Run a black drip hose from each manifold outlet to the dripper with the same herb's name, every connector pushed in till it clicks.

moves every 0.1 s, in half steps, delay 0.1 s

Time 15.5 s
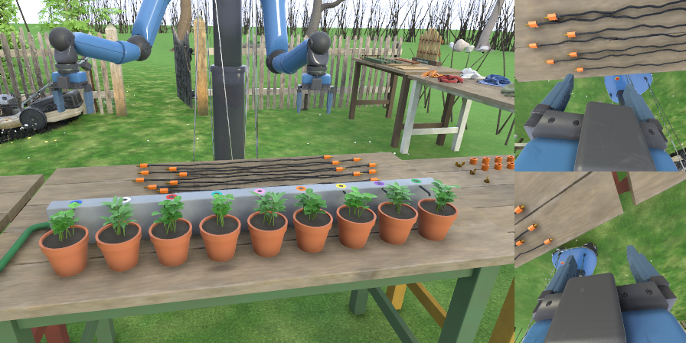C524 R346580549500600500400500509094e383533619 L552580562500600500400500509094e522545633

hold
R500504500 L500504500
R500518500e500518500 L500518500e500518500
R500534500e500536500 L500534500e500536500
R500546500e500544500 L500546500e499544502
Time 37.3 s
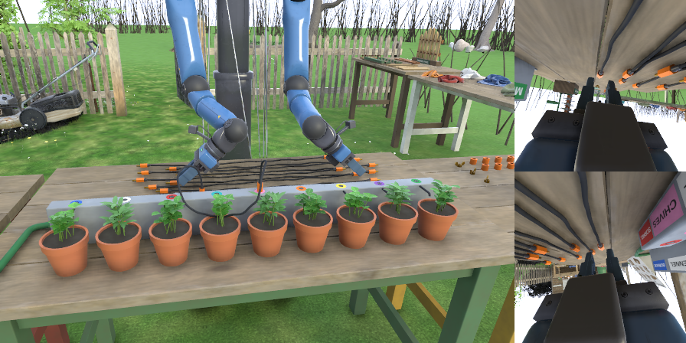C524 R442620500427567489515500401025e446563573 L589620523573567512484500599024e539564594

R500500500
hold
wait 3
R500500502
hold
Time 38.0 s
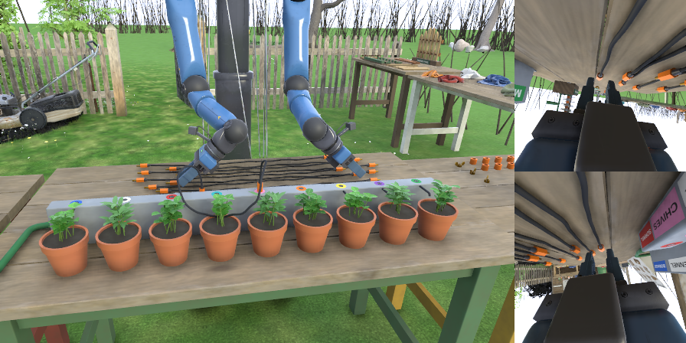C524 R442621500427567489515500401025e446563573 L589621523573567512484500599024e539564594

hold
R500498500
hold
R496500499 L504500503
R473506495 L525506507
R451512490498498502500 L545512509
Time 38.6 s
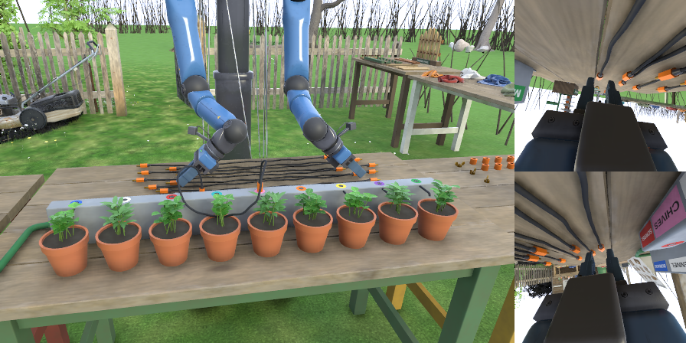C524 R440621499427567489515500401025e445563574 L592621523573567512484500599024e539564594

R451518492 L547518509
R462522495 L538522505
R474520495 L526522503
R484518497 L516518503
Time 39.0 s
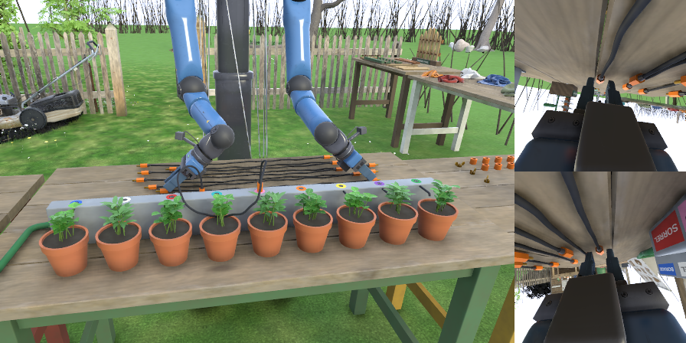C524 R431626498426567488516499401025e442564575 L600626525573567512484500599024e542564593

R494512499 L506512501
R498506500 L502506500
hold
hold
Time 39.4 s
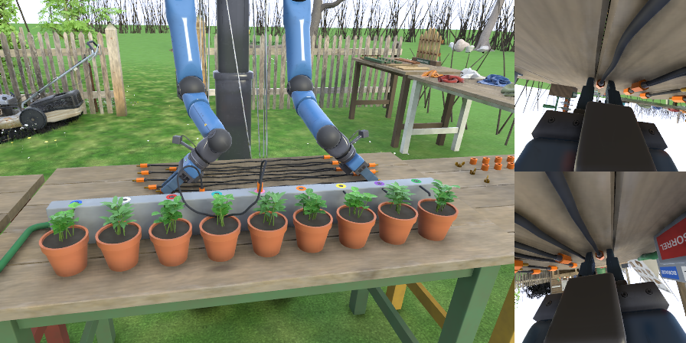C524 R430627498426567488516499401025e442564574 L601628525573567512484500599024e542564592

hold
R500500500500500500476 L500502502500500500476
hold
hold
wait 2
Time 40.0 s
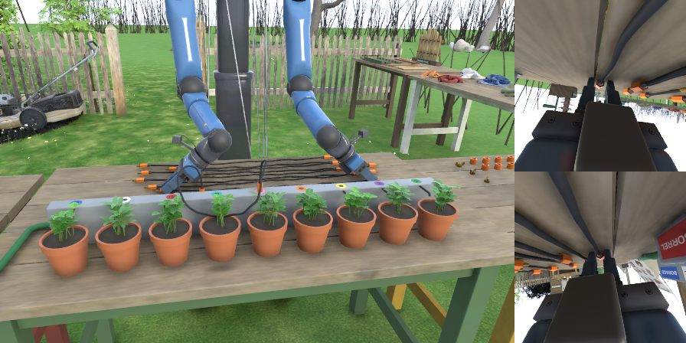C524 R430627498427567487516499401013e442564574 L601628525573567512484500599013e542564593

hold
hold
hold
hold
R500480498499502496500 L501482496497498504500
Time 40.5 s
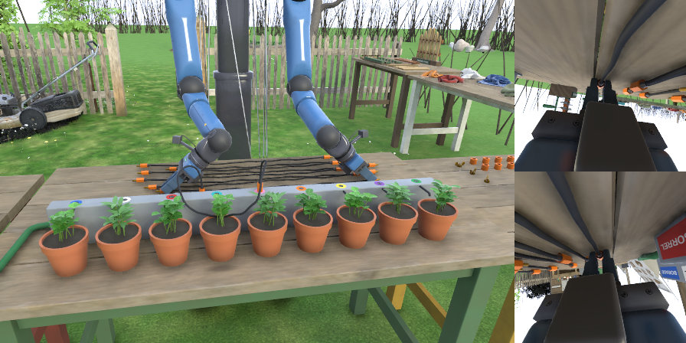C524 R430627498426567488516499401013e442564574 L601628525573567512484500599012e542564593

R502458498496504491500 L501460496495496507500
R502440498491508486500 L501438496490492510500
R502426498487512481500 L502426498485488515500
R504418499482514476500 L502420498482484517500
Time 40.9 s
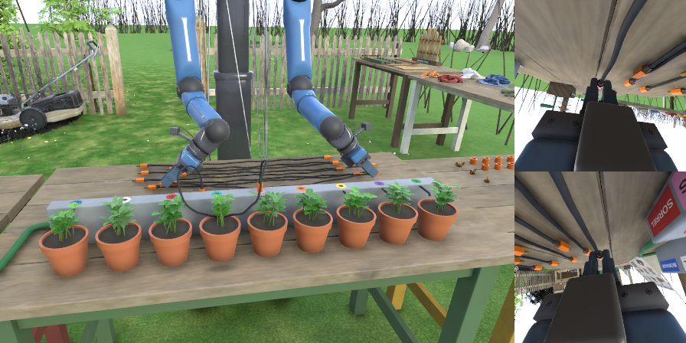C524 R431617497432572487511493401013e439565578 L601618524568572511480505598012e542565595

R508420500478512475500 L505418497480482519500
R509422498478510475500 L507418497480484519500
R511420496478510475500 L507420497480484519500
R511420496479514473500 L507420497480484519500
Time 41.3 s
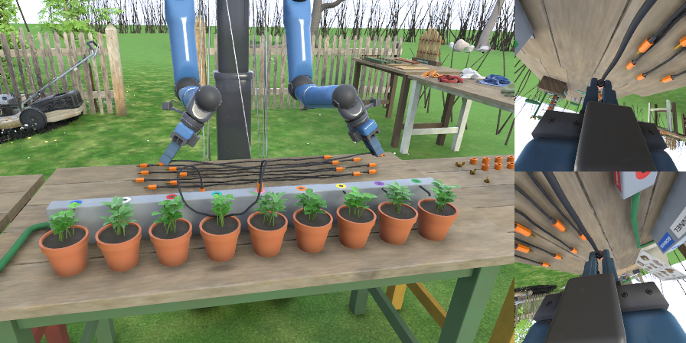C524 R433599497446582480500476403013e437566582 L602599524556583506466516593012e545564594

R511422494481516474500 L505420497480484519500
R516430483481516474500 L505430495480484520500
R520444469483518472500 L505444495480482520500
R528462450487518471500 L505462493480482520500
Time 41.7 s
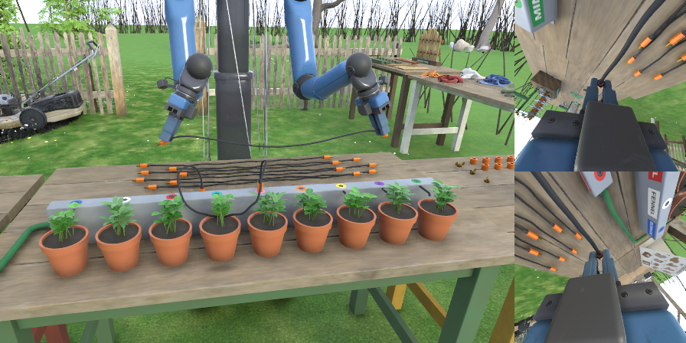C524 R436583494461588472482463409013e437565578 L603583523542591498452524584012e550562590

R534478431489518471500 L504480491480484520500
R535488423489520471500 L503488486478484520500
R540490420490520469500 L502490488478482520500
R541490418492520470500 L502490490479482522500
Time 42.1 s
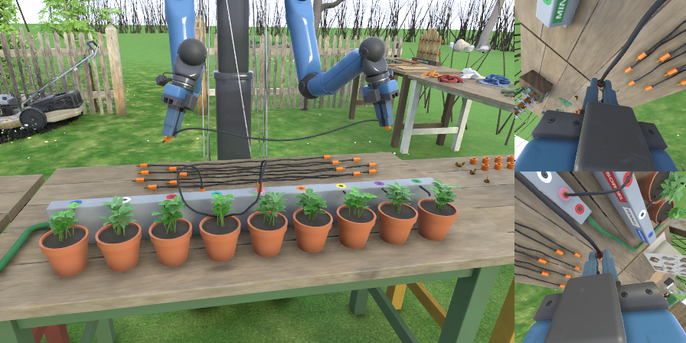C524 R443578479476592469460462417013e440560563 L604578520528595487437528572012e554561589

R542490419492520470500 L500492488479482522500
R553490427493522472500 L491492486477482522500
R567492440493520472500 L479494484477482522500
R586496468493518474500 L459496480480484520500
